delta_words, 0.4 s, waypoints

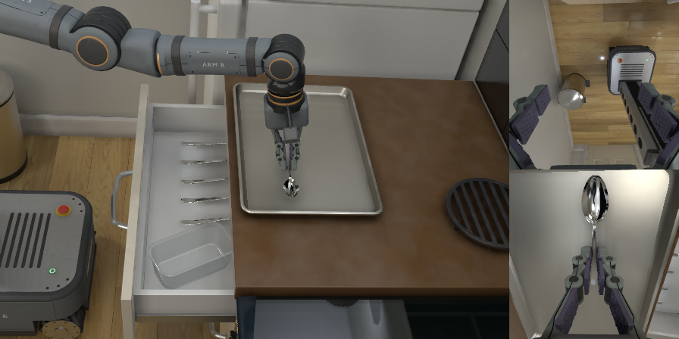R 147 880 930, 16 99 -6, -99 15 -4, 6. L -204 717 1628, 0 100 0, 6 0 -100, 106. Camera 1077, 7 70 71, 100 -9 0

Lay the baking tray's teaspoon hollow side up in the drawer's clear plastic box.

R up 26 away 1 tipaway 0 close 6 L left 2 up 25
